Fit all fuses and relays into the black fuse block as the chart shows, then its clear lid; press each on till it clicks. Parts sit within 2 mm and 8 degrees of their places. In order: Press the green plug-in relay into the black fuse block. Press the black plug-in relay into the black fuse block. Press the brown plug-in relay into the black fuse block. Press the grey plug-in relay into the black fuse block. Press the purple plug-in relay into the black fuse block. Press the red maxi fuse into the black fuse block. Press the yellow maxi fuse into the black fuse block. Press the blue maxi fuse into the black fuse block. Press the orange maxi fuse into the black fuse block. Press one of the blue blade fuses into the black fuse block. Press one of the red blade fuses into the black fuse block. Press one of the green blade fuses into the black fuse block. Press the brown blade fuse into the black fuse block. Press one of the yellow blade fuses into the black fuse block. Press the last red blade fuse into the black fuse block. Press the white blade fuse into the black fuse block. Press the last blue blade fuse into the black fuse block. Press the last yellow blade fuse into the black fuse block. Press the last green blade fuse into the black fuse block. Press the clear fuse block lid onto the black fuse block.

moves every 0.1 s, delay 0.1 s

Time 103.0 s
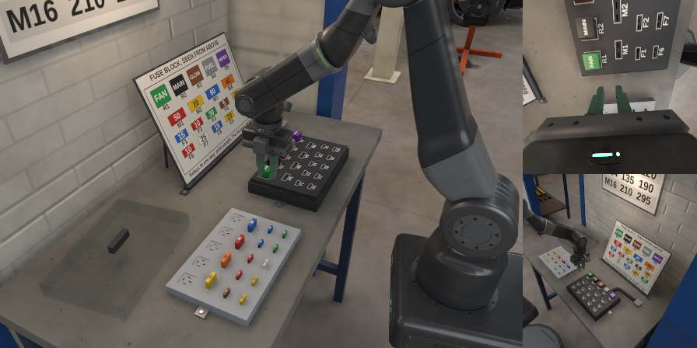C535 R500648452500600501590500456021e549523408

R483499451
R483500451
R483502451
R484507454
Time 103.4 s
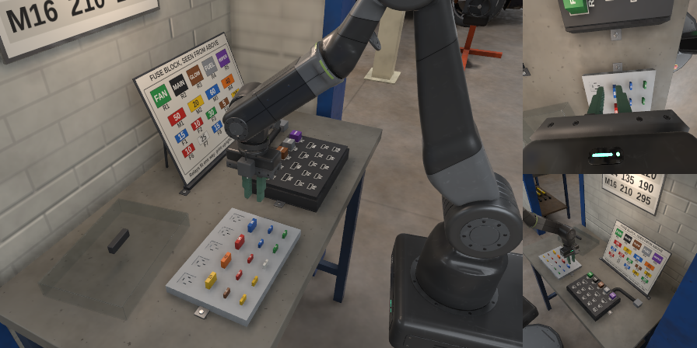C535 R491649428500600501590500456021e548522398

R486513459
R490520470
R495525483
R498525494
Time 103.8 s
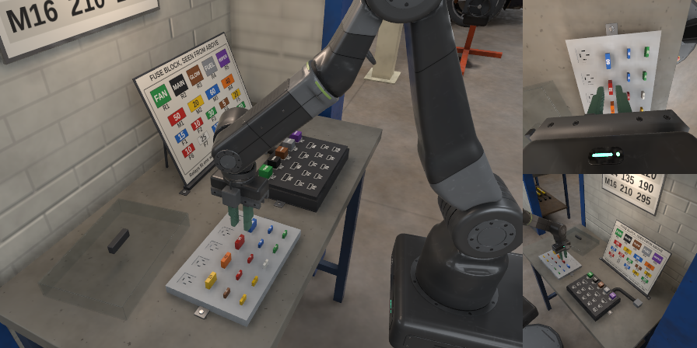C535 R487655415500600501590500456021e540526393

R500519499
R501511500
hold
R501500500
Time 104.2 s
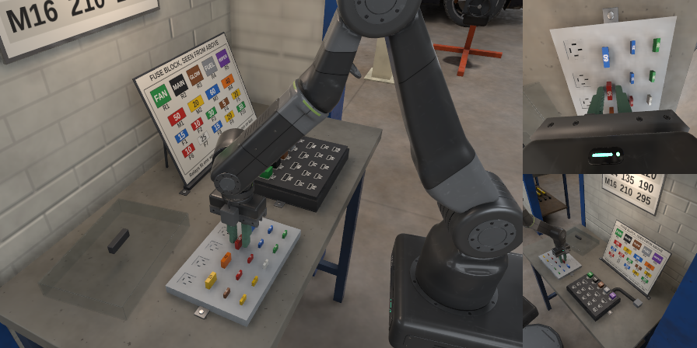C535 R487663414500600500590500456021e536528393

hold
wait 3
R501499501
hold
hold
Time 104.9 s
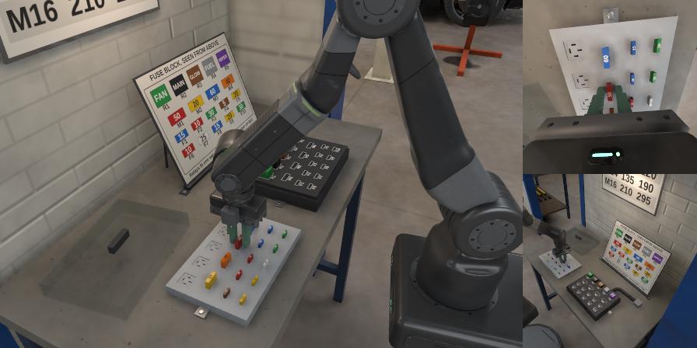C535 R487663414500600500590500456021e536528393

R501500500
hold
R501499500500500500479
hold
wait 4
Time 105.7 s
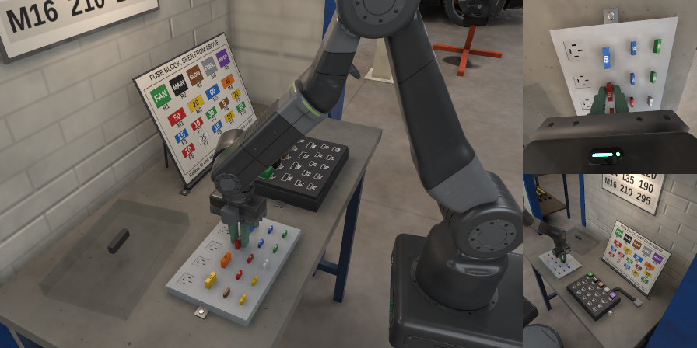C535 R487663414500600500590500456008e536529393

R502498500
R502488500
R502478501
R504473506
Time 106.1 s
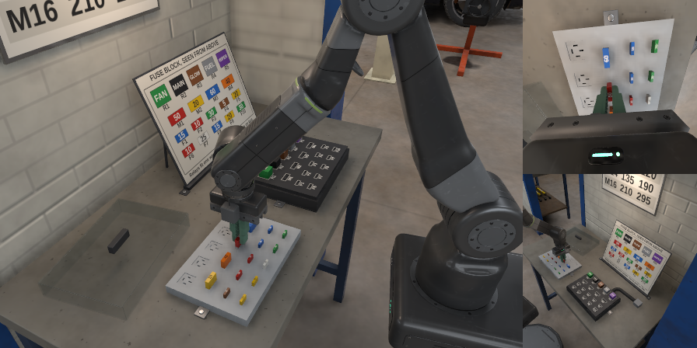C535 R487658414500600500590500456008e540526393

R508474514
R514480527
R520486538
R523492543
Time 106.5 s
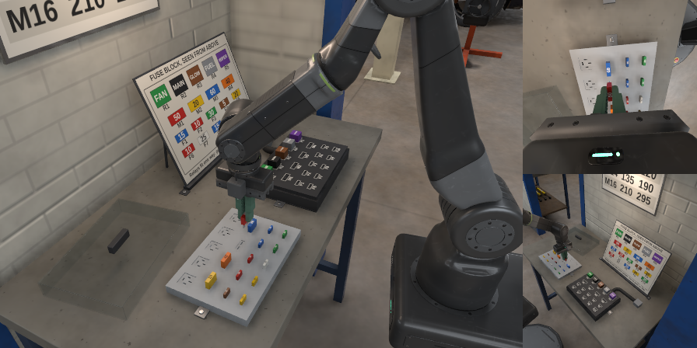C535 R492649425500600500590500456008e548522398

R523497543
R522499543
R522499544
R523499544
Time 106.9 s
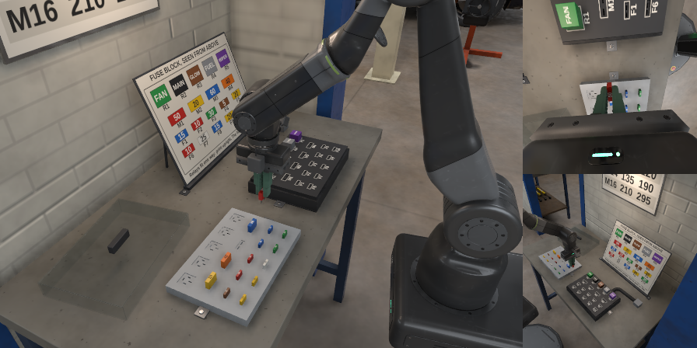C535 R502648445500600500590500456008e552522406

R523500543
R521501540
R519502536
R517503530
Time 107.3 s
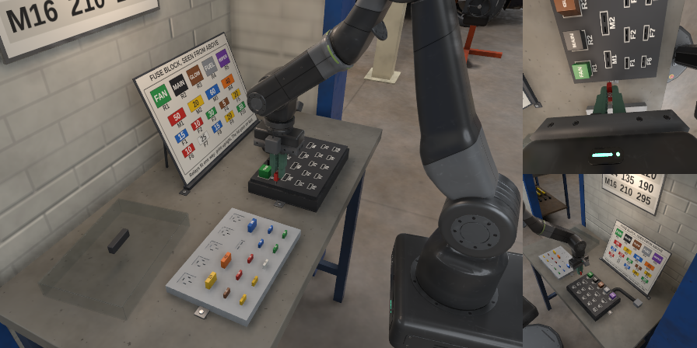C535 R511649463500600500590500456008e553523415

R514504524
R508507515
R504508507
R502505502
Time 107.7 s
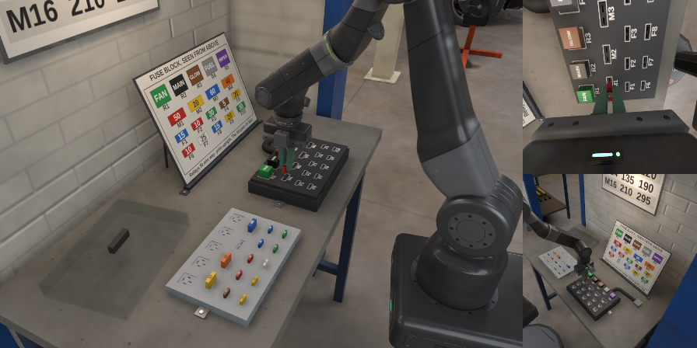C535 R515652470500600500590500456008e553525420

R501501499
hold
hold
hold
hold
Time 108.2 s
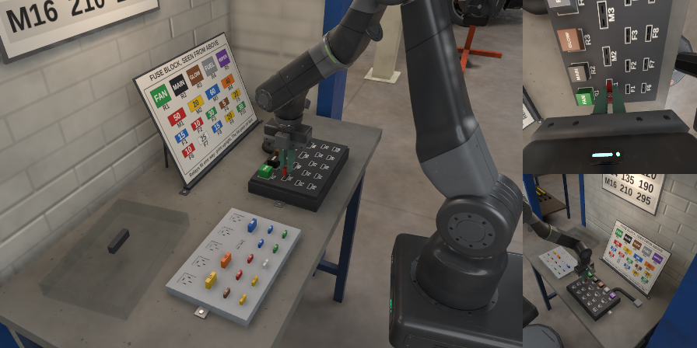C535 R514652470500600500590500456008e552525421

R500499499
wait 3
R501502498
R500505498
R500508499
R501510499
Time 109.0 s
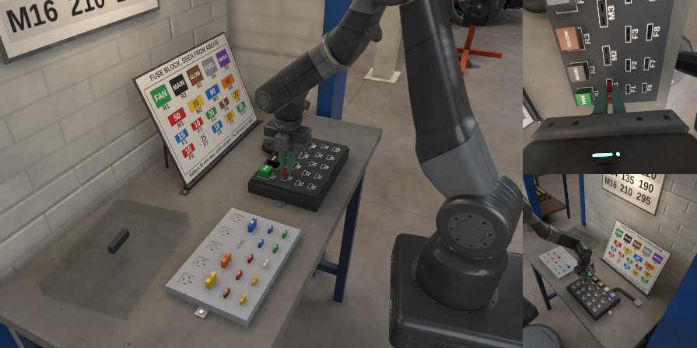C535 R514654470500600500590500456008e551526421

R501513499
R501515499
R501513499
R501509499
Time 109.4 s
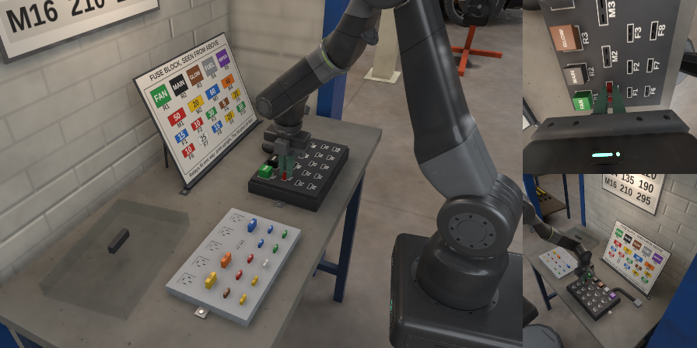C535 R514657470500600500590500456008e550527423

R501504499
R501500499
R501499499
hold
